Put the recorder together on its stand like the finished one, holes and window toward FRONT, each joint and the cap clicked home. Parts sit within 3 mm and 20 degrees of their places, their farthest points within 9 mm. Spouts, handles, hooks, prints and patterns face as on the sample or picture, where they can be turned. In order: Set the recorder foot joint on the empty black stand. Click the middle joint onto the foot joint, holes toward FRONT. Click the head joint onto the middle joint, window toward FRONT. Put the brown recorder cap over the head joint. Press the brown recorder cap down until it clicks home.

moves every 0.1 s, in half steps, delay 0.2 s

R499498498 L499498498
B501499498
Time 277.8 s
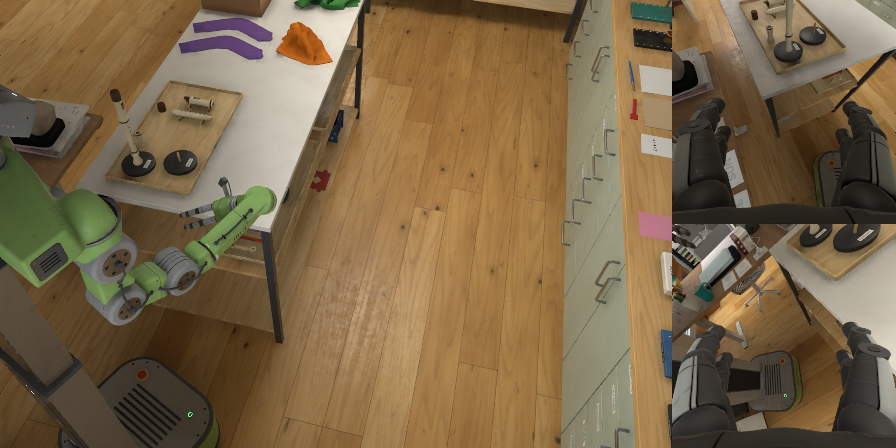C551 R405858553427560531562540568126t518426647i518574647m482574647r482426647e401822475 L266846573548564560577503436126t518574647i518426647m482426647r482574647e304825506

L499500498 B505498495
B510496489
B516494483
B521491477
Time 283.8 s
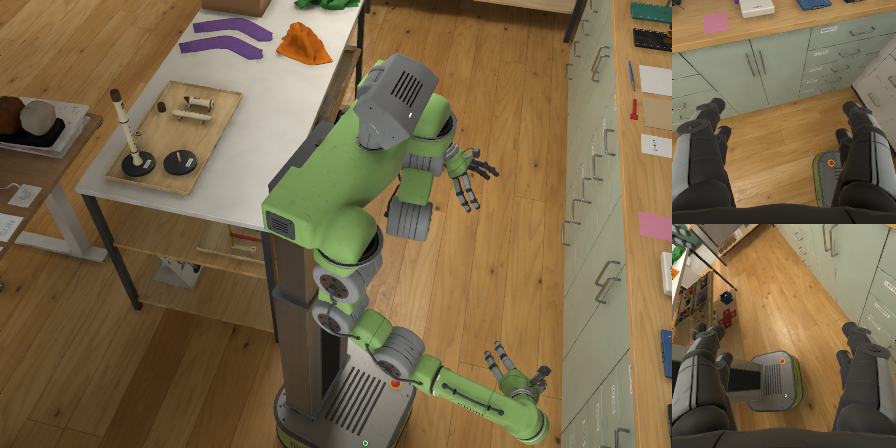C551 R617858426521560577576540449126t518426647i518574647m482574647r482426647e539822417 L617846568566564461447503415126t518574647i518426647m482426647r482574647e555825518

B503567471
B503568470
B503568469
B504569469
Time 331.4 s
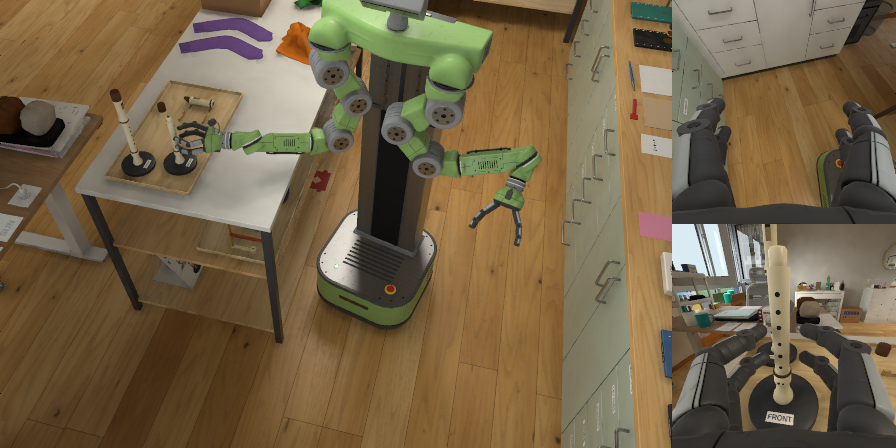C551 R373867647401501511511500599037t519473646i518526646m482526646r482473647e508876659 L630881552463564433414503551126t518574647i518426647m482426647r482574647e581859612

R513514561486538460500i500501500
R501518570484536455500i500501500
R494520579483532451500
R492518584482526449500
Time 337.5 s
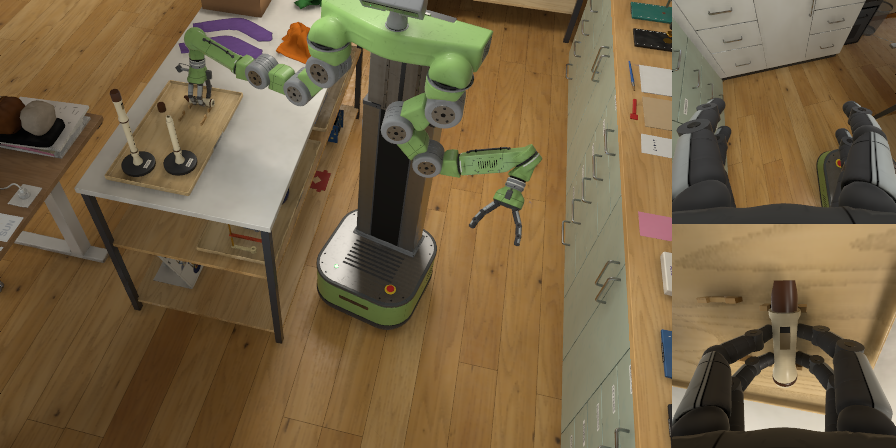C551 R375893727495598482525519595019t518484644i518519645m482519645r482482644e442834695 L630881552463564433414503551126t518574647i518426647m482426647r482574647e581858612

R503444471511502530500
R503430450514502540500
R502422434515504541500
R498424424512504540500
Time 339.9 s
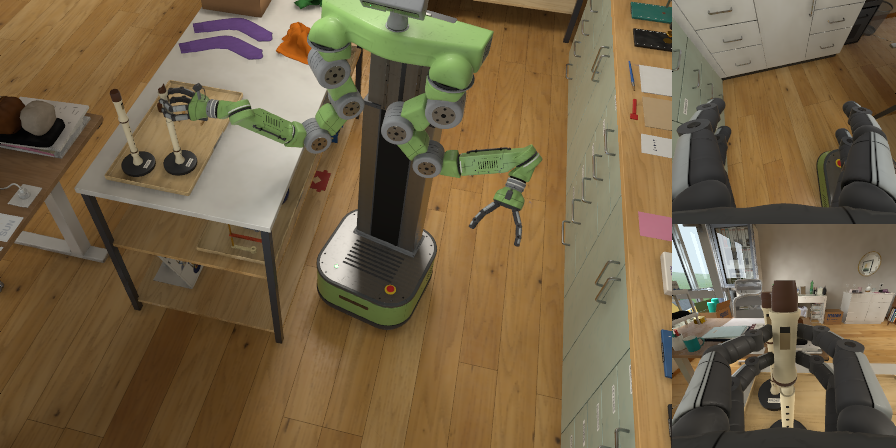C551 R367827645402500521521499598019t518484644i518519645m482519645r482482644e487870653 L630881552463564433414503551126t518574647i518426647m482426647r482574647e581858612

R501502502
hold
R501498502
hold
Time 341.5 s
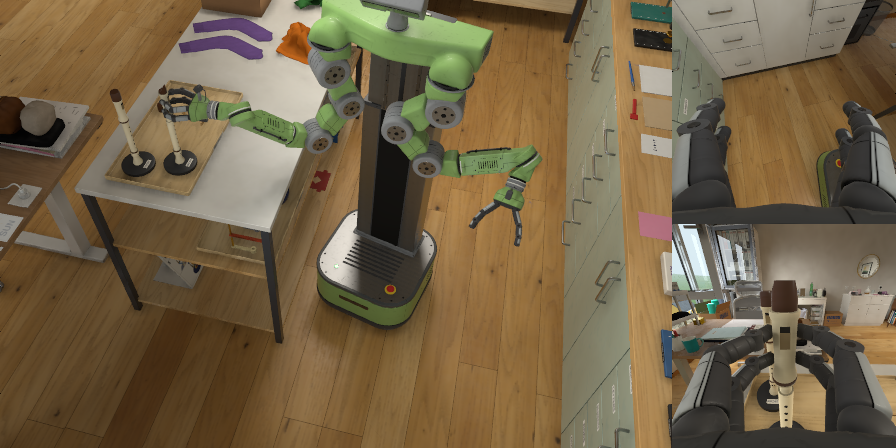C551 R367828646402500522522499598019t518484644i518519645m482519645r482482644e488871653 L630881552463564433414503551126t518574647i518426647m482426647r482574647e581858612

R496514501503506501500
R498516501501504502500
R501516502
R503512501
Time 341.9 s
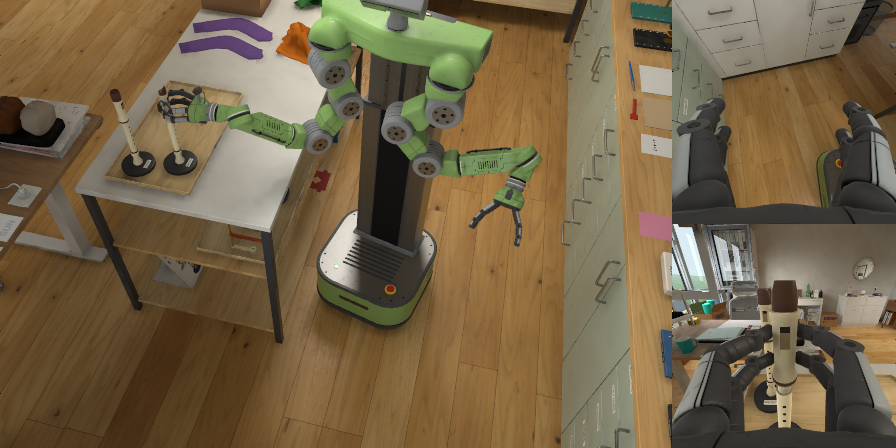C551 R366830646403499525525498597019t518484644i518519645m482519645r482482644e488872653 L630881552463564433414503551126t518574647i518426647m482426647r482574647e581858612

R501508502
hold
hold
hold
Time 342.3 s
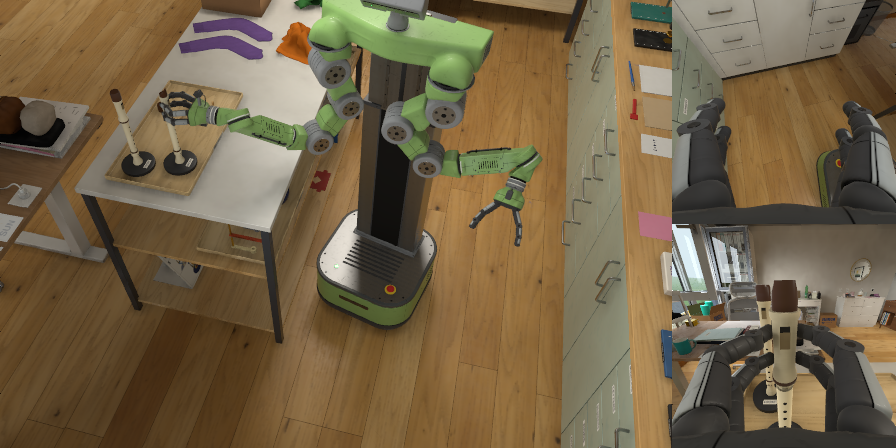C551 R366832646403498525525498597019t519484644i518519645m482519645r482482644e489872653 L630881552463564433414503551126t518574647i518426647m482426647r482574647e581858612

R500506500
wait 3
R498510501
R498516501
R499524503501496497500
R499526503499490498500t500540473i500445451m500445450r500553457
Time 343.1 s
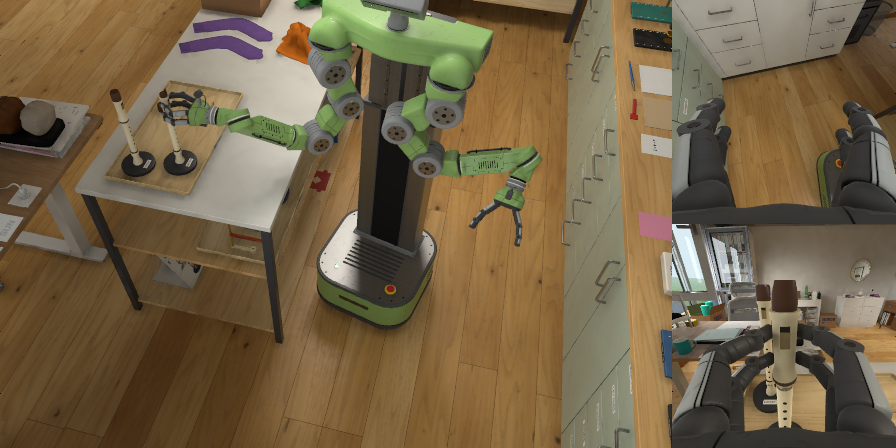C551 R366832646403497525525499597019t519484644i518519645m482519645r482482644e489873653 L630881552463564433414503551126t518574647i518426647m482426647r482574647e581858612

R499530503499488498500
R497534503501490497500
R494534502502502495500t499541471i500445453m500445453r500554455
R493526498501516496500
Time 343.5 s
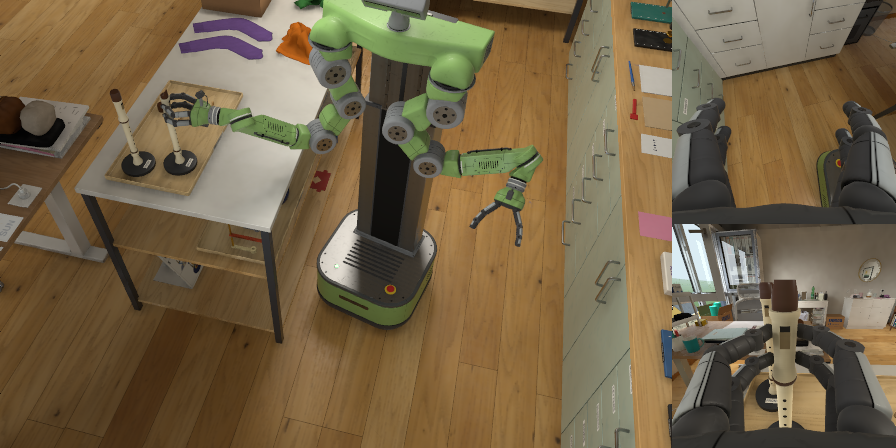C551 R367833646402496519519499598019t519484644i518519645m482519645r482482644e492873655 L631881552462564433414503551126t518574647i518426647m482426647r482574647e581858612

R492526496501524496500
R493526498501522496500
R496526501501506496500
R497524503501490496500
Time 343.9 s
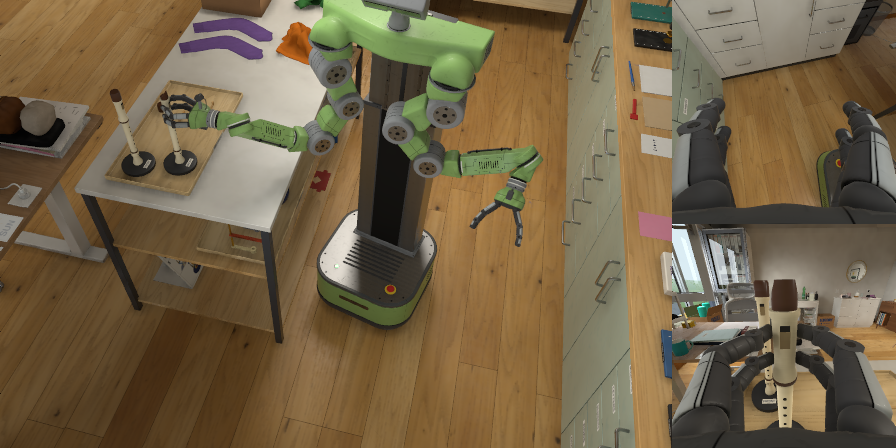C551 R366834646404496529529499596019t519484644i518519645m482519645r482482644e489873653 L631881552462564433414503551126t518574647i518426647m482426647r482574647e581858612

R498516505501488496500
R497506503
R496498501
R497492499
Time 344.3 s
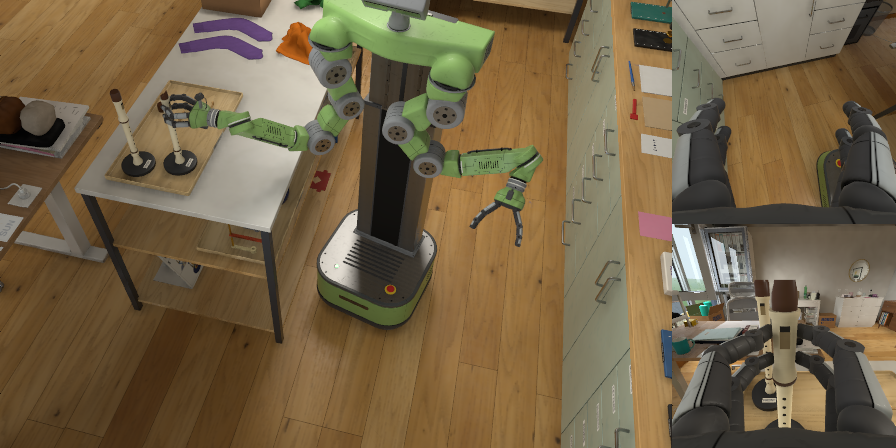C551 R367834646403497526526498597019t519484644i518519645m482519645r482482644e490873654 L631881552463564433414503551126t518574647i518426647m482426647r482574647e581858612

R500490500
R503488501
hold
hold
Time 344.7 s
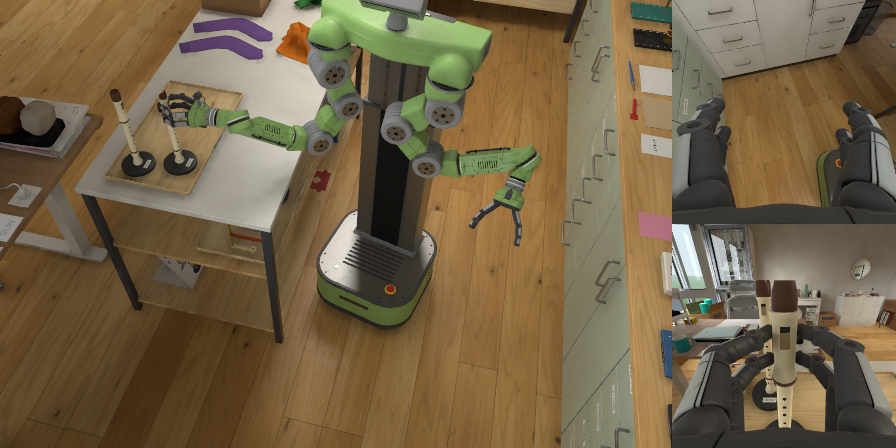C551 R366833646403498526526498597019t518484644i518519645m482519645r482482644e489873653 L630881552463564433414503551126t518574647i518426647m482426647r482574647e581858612

hold
hold
hold
R501506502t500523488i500465482m500465482r500533483e511488502
R501512502t500501500i500499500m500499500r500501500e512490504
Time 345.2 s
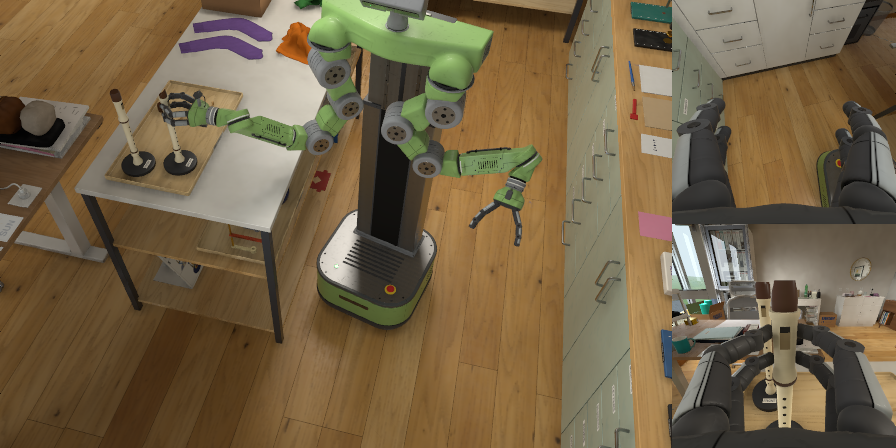C551 R366833646403498525526498597019t518484644i518519645m482519645r482482644e489873653 L630881552463564433414503551126t518574647i518426647m482426647r482574647e581858612

Rt500499500i500501500m500500501r500500501e509496501
Rt500499500i500501500m500501500r500499500
Rt500499499i500500499m500500499
Rt500499499i500500499m500501499r500499499
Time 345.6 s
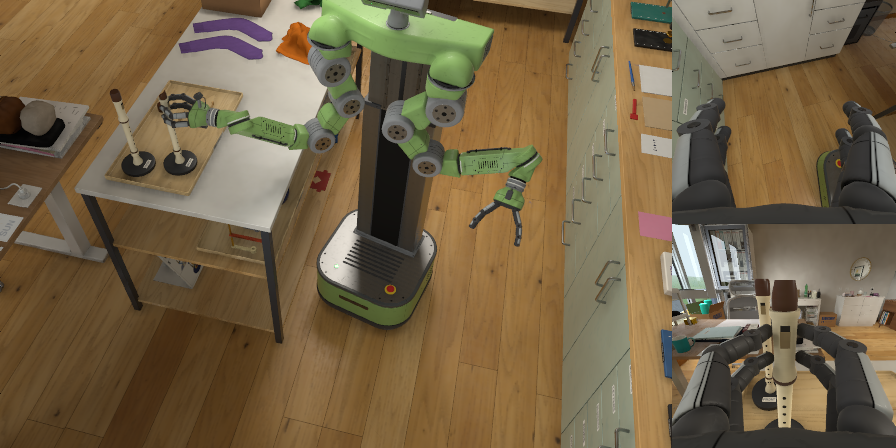C551 R366834646403498526526498597025t518481645i518522646m482521646r482479645e490871654 L630881552463564433414503551126t518574647i518426647m482426647r482574647e581857612

hold
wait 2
R512500498t500497501i500504501m500504501r500497501
R526500495t500492502i500507501m500507501r500493501
R549502495497502497500t500491502i500508501m500507501r500492502
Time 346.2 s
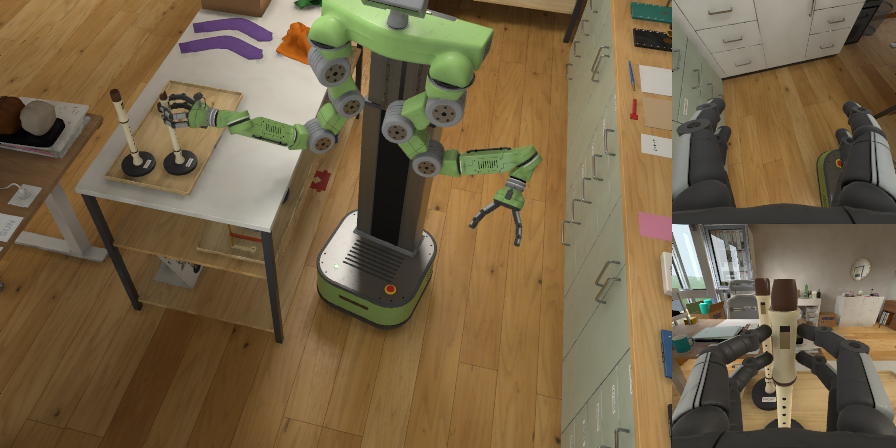C551 R366834646403498526526498597027t518480644i518522645m482522645r482478645e490871654 L630881552463564433414503551126t518574647i518426647m482426647r482574647e581857612

R565504502495506493500m500505501r500494501
R559508522494508489500t500496501
R537514544493510487500t500498500m500502500r500498500
R509524573493512486500
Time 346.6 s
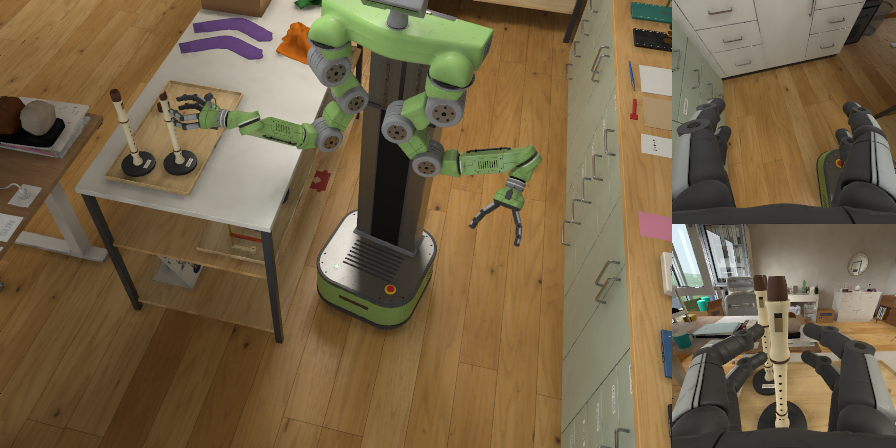C551 R377835646404502528528499596043t518471646i518530646m482529647r482471646e497872656 L630881552463564433414503551126t518574647i518426647m482426647r482574647e581857612

R484530593492512484500
R469534603490512484500
R460534601490512484500
R455536601492512484500
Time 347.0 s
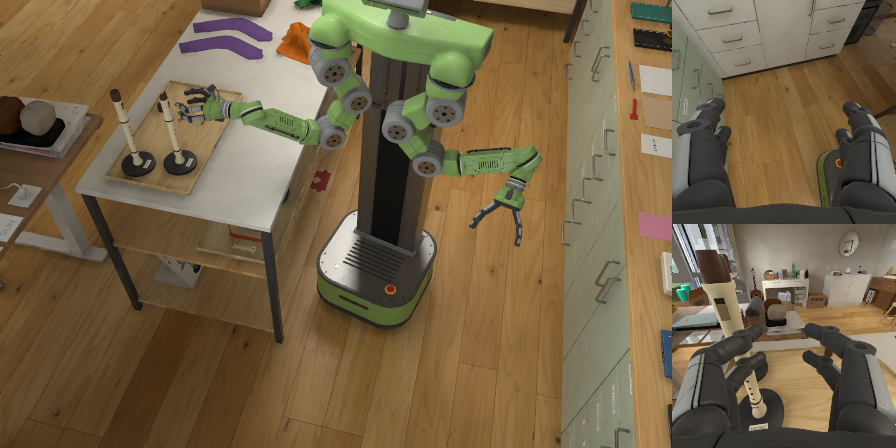C551 R377841662407514535535501594045t518469646i518530646m482531647r482469646e500871657 L630881552463564433414503551126t518574647i518426647m482426647r482574647e581857612

R450538598492510484500
R447542595493510486500
R446544593493512486500
R445548590492512484500
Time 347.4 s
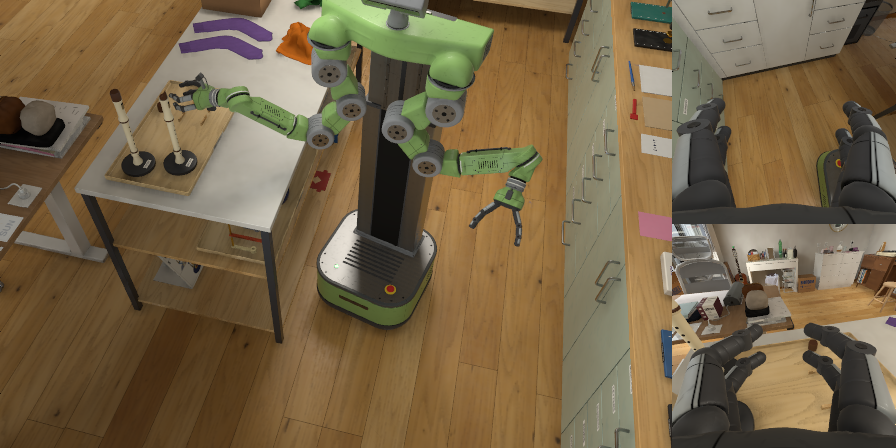C551 R368849683412526540542502591045t518469646i518530646m482531647r482469646e492869657 L630881552463564433414503551126t518574647i518426647m482426647r482574647e581857612

R444552586490514483500
R445558579489514481500
R449566571488514479500
R453572557488516479500
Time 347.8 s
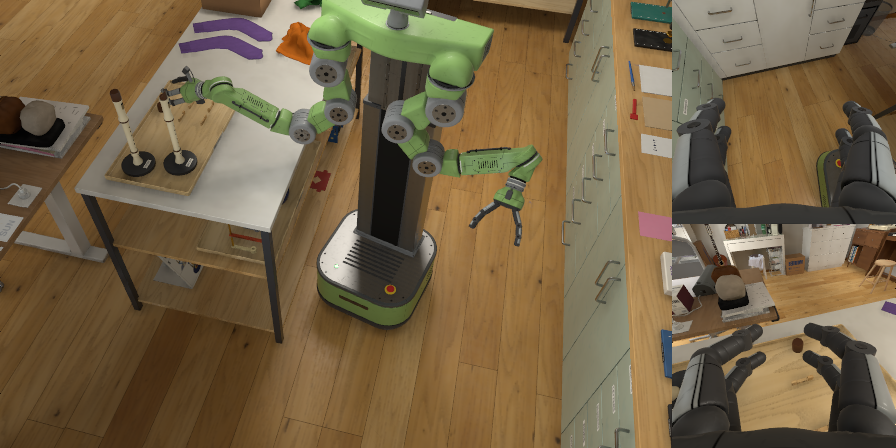C551 R356860702420539546551503586045t518469646i518530646m482531647r482469646e478867661 L630881552463564433414503551126t518574647i518426647m482426647r482574647e581857612

R458576543488516479500
R467570527491512482500
R476558517494508489500
R486536509498504494500
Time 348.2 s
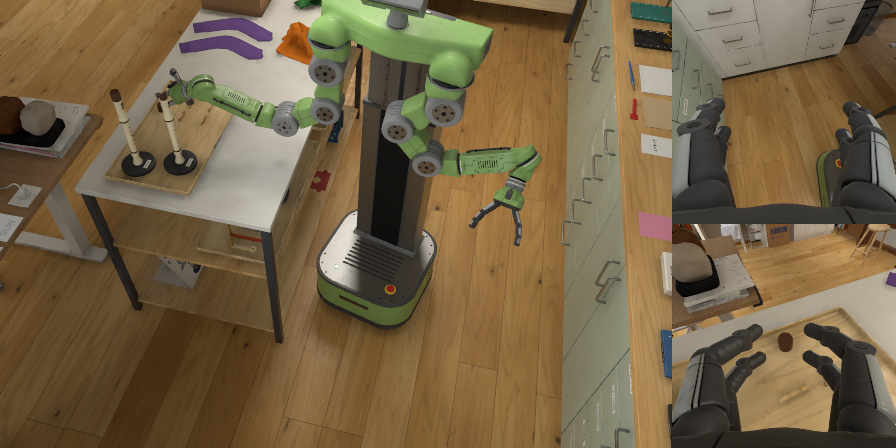C551 R347876713432554550560501580045t518469646i518530646m482531647r482469646e463862665 L630881552463564433414503551126t518574647i518426647m482426647r482574647e581857612

R495518504
hold
R502500499
hold
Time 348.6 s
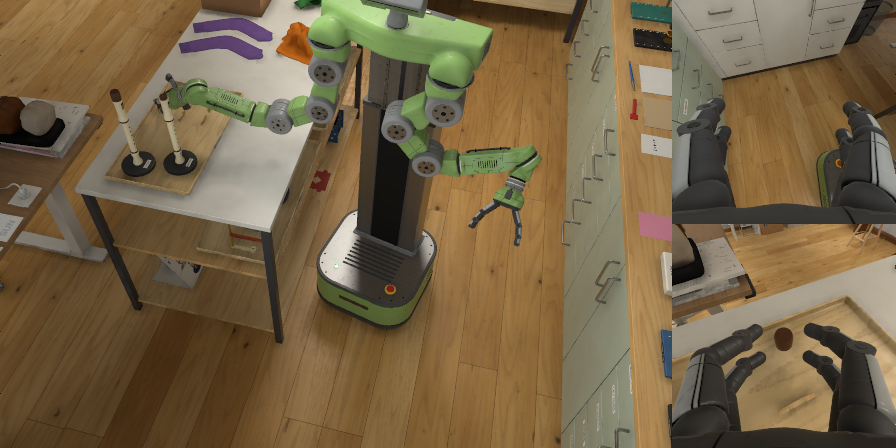C551 R344884715436558551562500578045t518469646i518530646m482531647r482469646e458861667 L630881552463564433414503551126t518574647i518426647m482426647r482574647e581857612

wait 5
R504496499
hold
R502498499
hold
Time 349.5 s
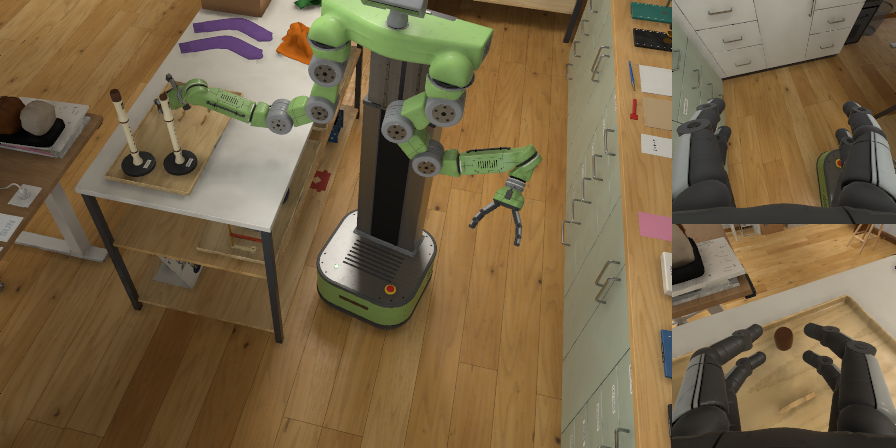C551 R344883715436557551562500579045t518469646i518530646m482531647r482469646e458861667 L630881552463564433414503551126t518574647i518426647m482426647r482574647e581857612

hold
R497500503
R490504508
R482512515
R476518521
R472522523
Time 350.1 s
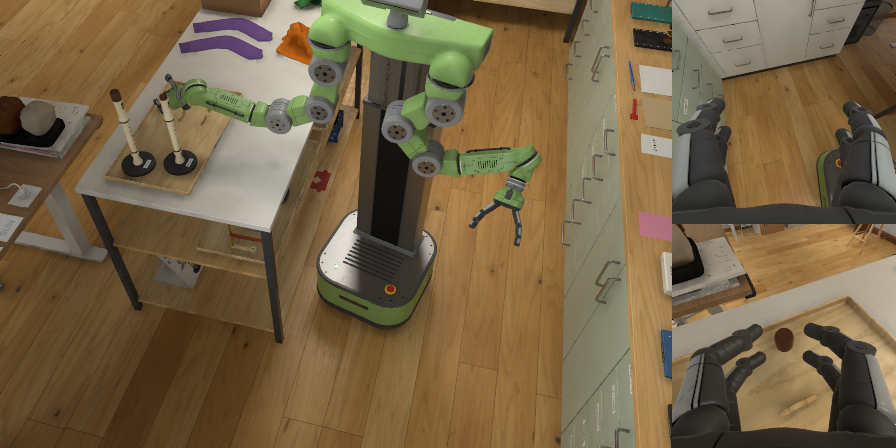C551 R343884716436557551562500579045t518469646i518530646m482531647r482469646e457860667 L630881552463564433414503551126t518574647i518426647m482426647r482574647e581857612

R474520522
R484514514
R494506506
R499500503
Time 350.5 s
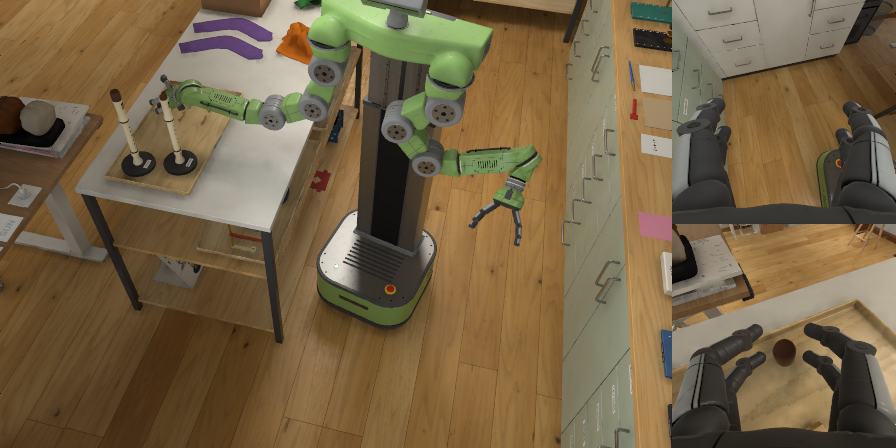C551 R337889721436558551562500578045t518469646i518530646m482531647r482469646e452858670 L630881552463564433414503551126t518574647i518426647m482426647r482574647e581857612

R501498502
hold
hold
R502498499
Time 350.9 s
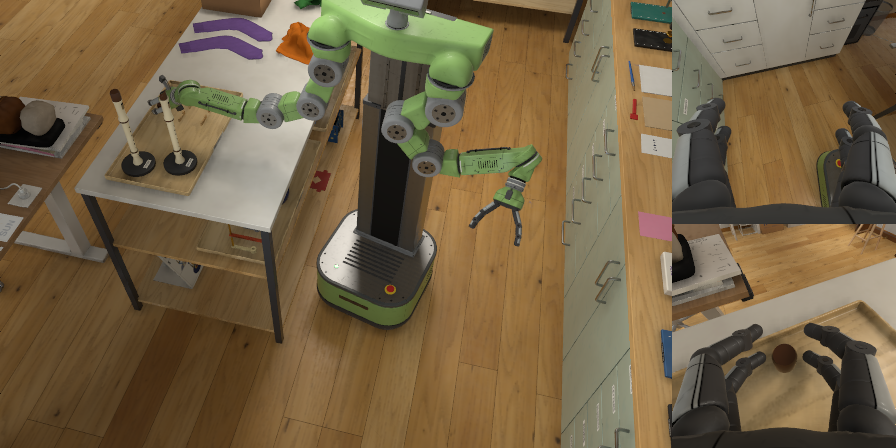C551 R336890722436557551562500579045t518469646i518530646m482531647r482469646e450857670 L630881552463564433414503551126t518574647i518426647m482426647r482574647e581857612

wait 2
Rm500484501r500515501
Rm500476493r500524494
Rm500475493r500524493
Rm500475489r500525489
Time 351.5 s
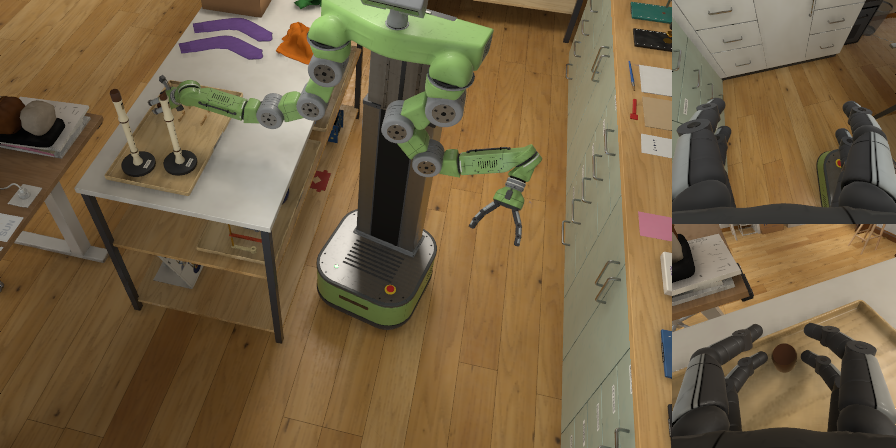C551 R336890721436557551562500579045t518469646i518530646m482524647r482475647e450857670 L630881552463564433414503551126t518574647i518426647m482426647r482574647e581857612

Rm500475489r500525489
hold
hold
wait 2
R502488499
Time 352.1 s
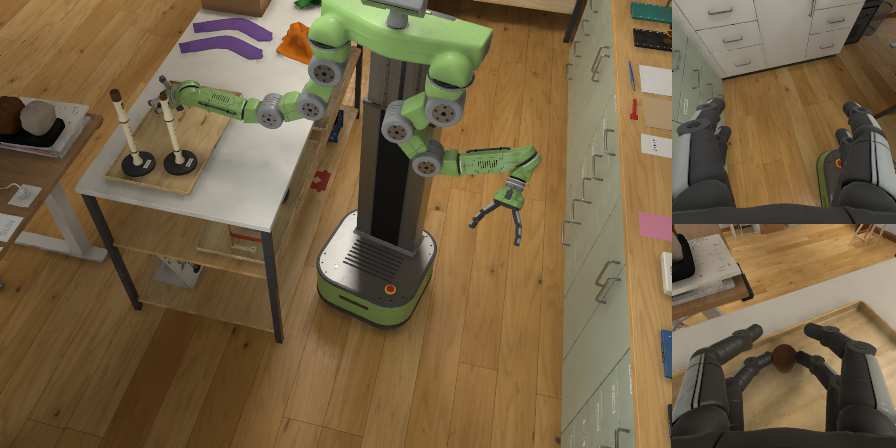C551 R336890722436557551562500579045t518469646i518530646m482520646r482480646e450857670 L630881552463564433414503551126t518574647i518426647m482426647r482574647e581857612

R501474497
R497446486496496501500
R492424471494492500500
R492404454494490500500
R494400443496490499500
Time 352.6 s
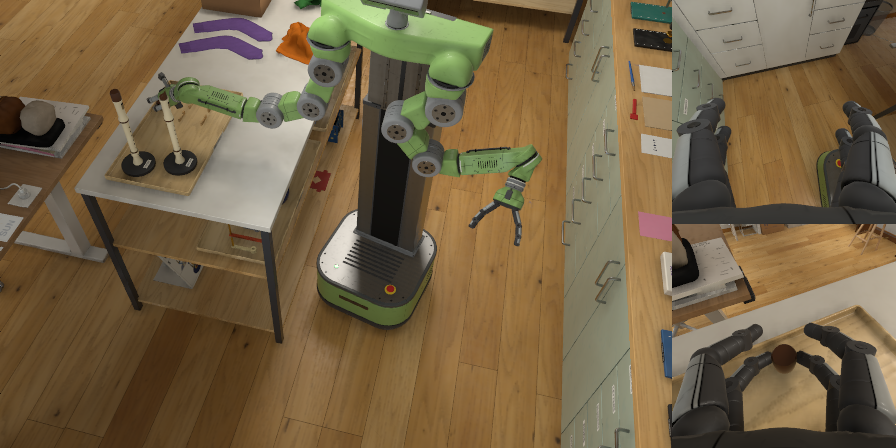C551 R335885720435558549561501579045t518469646i518530646m482520646r482480646e450856670 L630881552463564433414503551126t518574647i518426647m482426647r482574647e581857612

R499400432496488499500
R504402428496488499500
R510404426496488499500
R514406427496488499500
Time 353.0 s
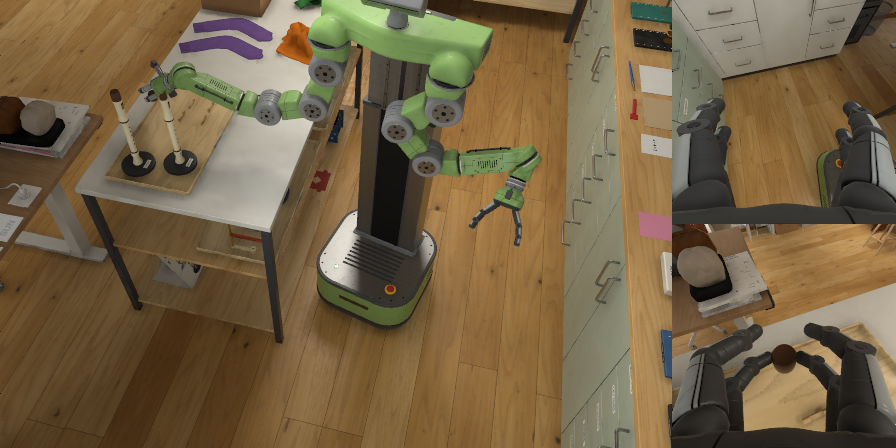C551 R334865709431559542555504584045t518469646i518530646m482520646r482480646e449851668 L630881552463564433414503551126t518574647i518426647m482426647r482574647e581857612

R520408425497488499500
R526410423497488499500e496476476
R529412422497488499500e496476476
R534412422500486500500e496474476
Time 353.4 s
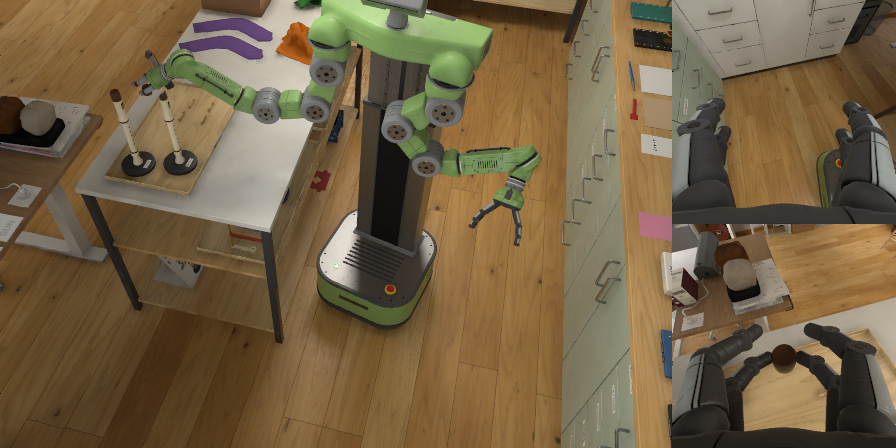C551 R336845693428560535547506588045t518469646i518530646m482520646r482480646e448845663 L630881552463564433414503551126t518574647i518426647m482426647r482574647e581857612

R538414423500486500500
R543418423500486500500
R548420421500486500500
R553424422502484499500
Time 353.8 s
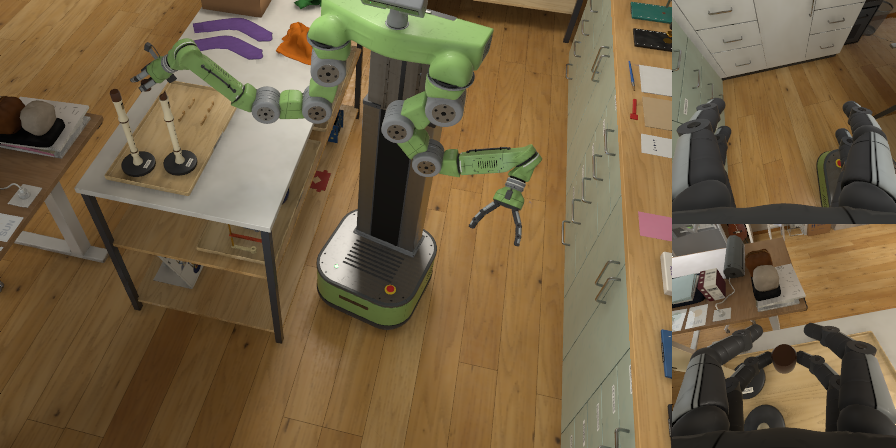C551 R343827676425560528539506592045t518469646i518530646m482520646r482480646e447840658 L630881552463564433414503551126t518574647i518426647m482426647r482574647e581857612

R557428422502484499500
R558432424504482501500
R560444430504482501500
R555460440505482502500
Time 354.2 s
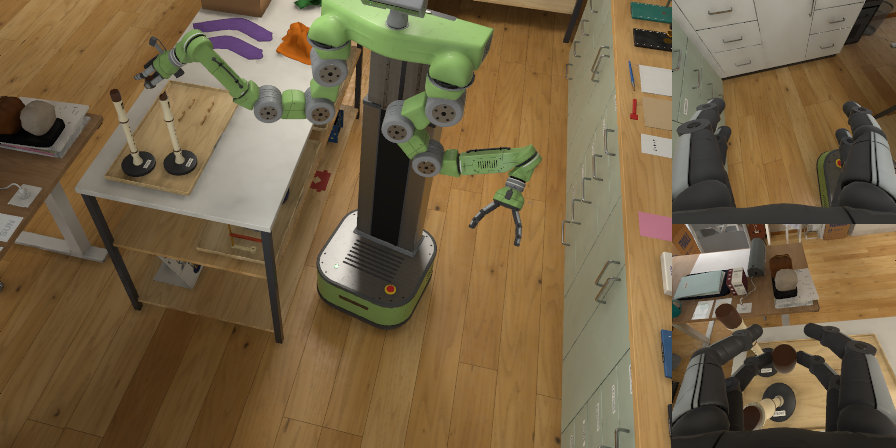C551 R353812660422560520528505596045t518469646i518530646m482520646r482480646e449834652 L630881552463564433414503551126t518574647i518426647m482426647r482574647e581857612

R539484461504486501500
R519502483503490501500
R507510495502496499500
R503508501
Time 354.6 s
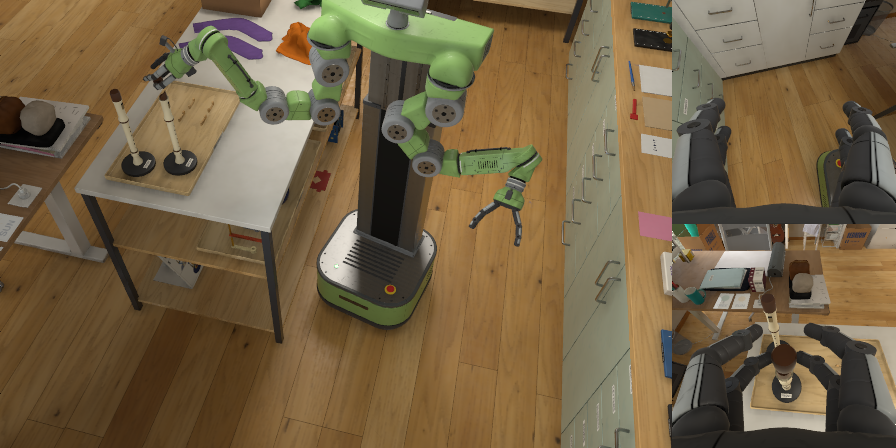C551 R364803647419558513516501599045t518469646i518530646m482520646r482480646e454832647 L630881552463564433414503551126t518574647i518426647m482426647r482574647e581857612

hold
hold
hold
hold
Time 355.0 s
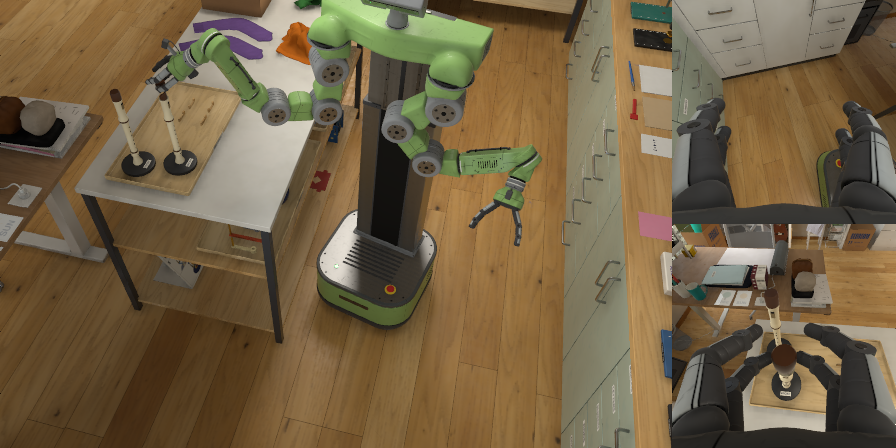C551 R364805646419558512515500599045t518469646i518530646m482520646r482480646e455833647 L630881552463564433414503551126t518574647i518426647m482426647r482574647e581857612

hold
hold
hold
R501500502
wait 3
R501500504
R501504504
R501510504
R501514502
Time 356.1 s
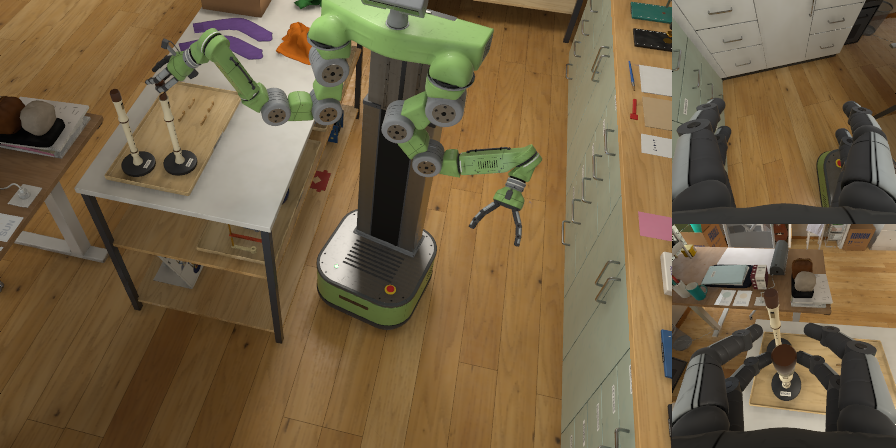C551 R364805646419558512515500599045t518469646i518530646m482520646r482480646e455834648 L630881552463564433414503551126t518574647i518426647m482426647r482574647e581857612

R501518502
R503518501501500502500e503522501 Le500498500
R503516501
R503516501
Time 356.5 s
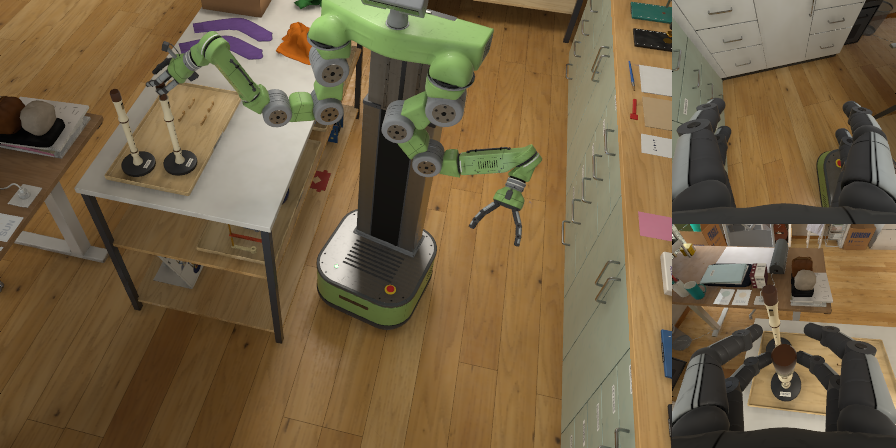C551 R364808647419558512515500599045t518469646i518530646m482520646r482480646e456836648 L630881552463564433414503551126t518574647i518426647m482426647r482574647e581857612

R503516501
R503516501
R503510501
R500506500
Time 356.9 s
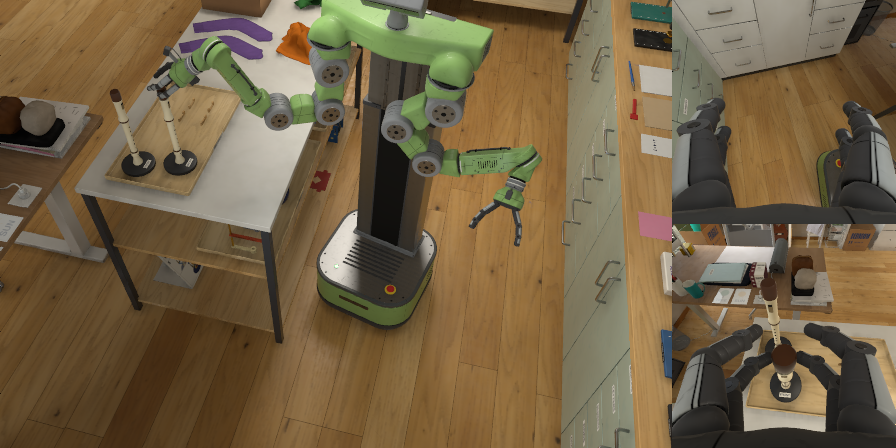C551 R364812647419557512514500599045t518469646i518530646m482520646r482480646e457840648 L630881552463564433414503551126t518574647i518426647m482426647r482574647e581857612

hold
R503500501
hold
hold
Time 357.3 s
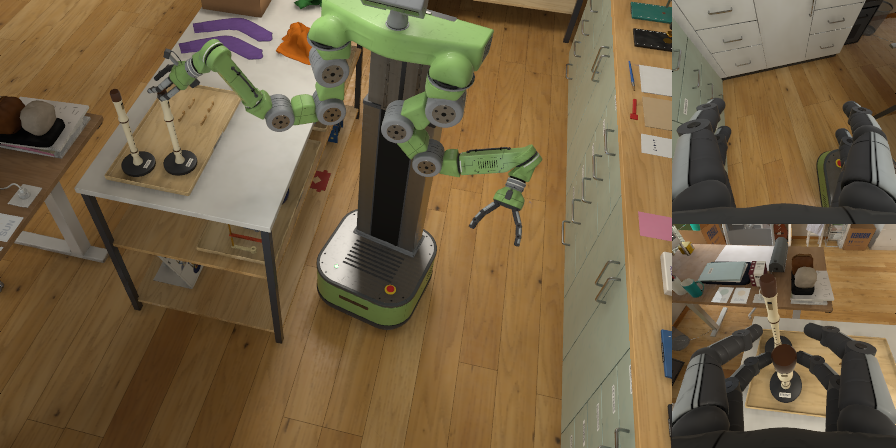C551 R364814647419557512515500599045t518469646i518530646m482520646r482480646e458841648 L630881552463564433414503551126t518574647i518426647m482426647r482574647e581857612

hold
Rt500519500i500485501m500518500r500484500
Rt500523500i500486502m500517499r500482499
Ri500485501m500517499r500482499
Ri500487499m500513499r500486500
Ri500490499m500503501r500498501
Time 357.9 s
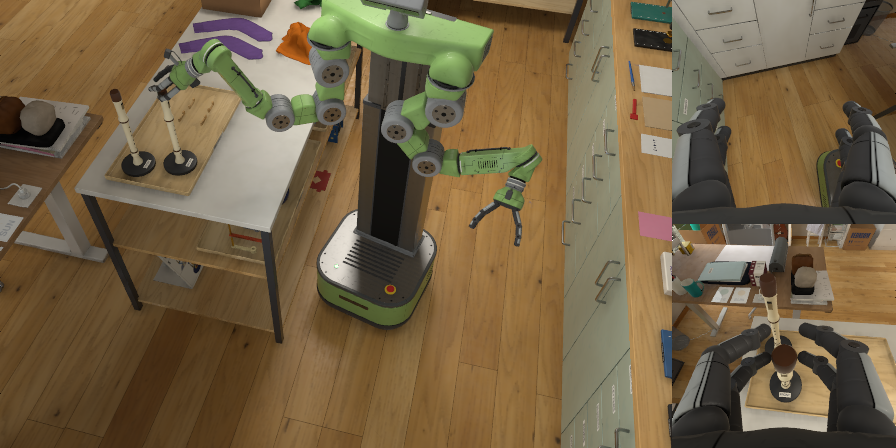C551 R364814647419557512515500599022t518483647i518521647m482529646r482472645e458841648 L630881552463564433414503551126t518574647i518426647m482426647r482574647e581857612

Rm500498501r500503501
Rr500505501
Rm500496501
Rr500502501
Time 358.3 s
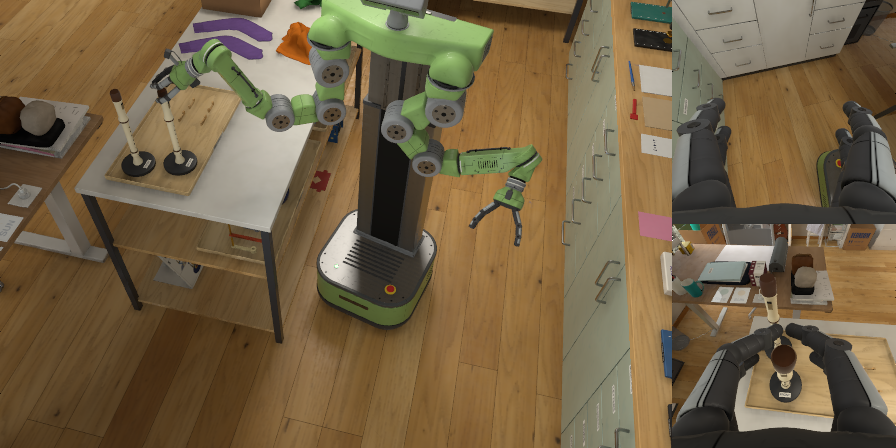C551 R364814647419557512515500599001t518492646i518509647m482538646r482462646e458841648 L630881552463564433414503551126t518574647i518426647m482426647r482574647e581857612

hold
hold
R506498500
R513498500
R523500498
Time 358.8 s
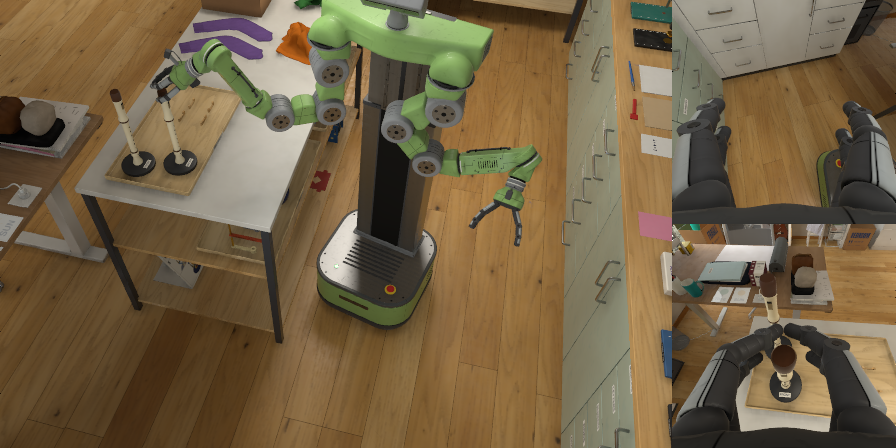C551 R364814647419557512515500599000t518492646i518508647m482534647r482465647e458841648 L630881552463564433414503551126t518574647i518426647m482426647r482574647e581857612

R528500496
R525502498
R515504499
R506510500
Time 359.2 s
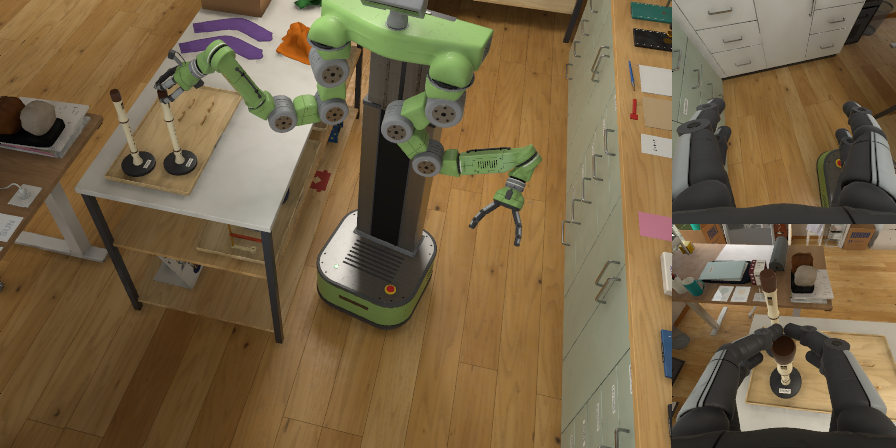C551 R368814646419557512515500599000t518492646i518508647m482534647r482466647e460842648 L630881552463564433414503551126t518574647i518426647m482426647r482574647e581857612

R500514500
R498520501
R499522503
R499528503499500498500i500501500
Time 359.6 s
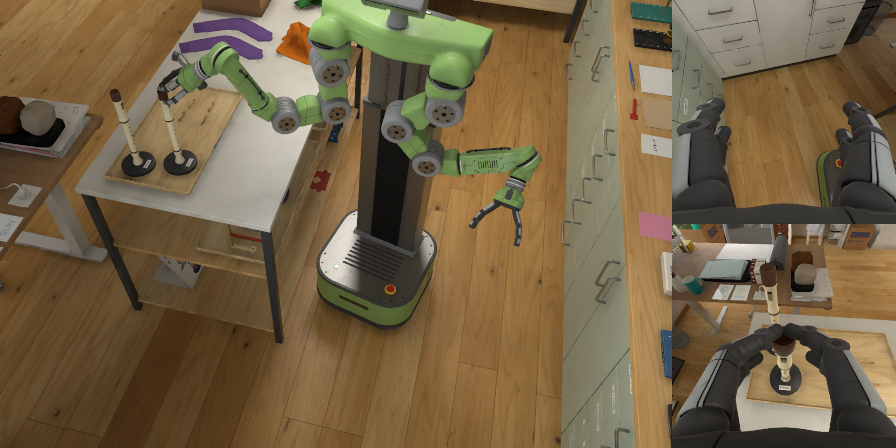C551 R369816646419557512515500599000t518492646i518508647m482534647r482466647e462844648 L630881552463564433414503551126t518574647i518426647m482426647r482574647e581857612

R494532502t499500501i500502501
R492532501i500504501
Ri500505502
Rt498500501i500505503
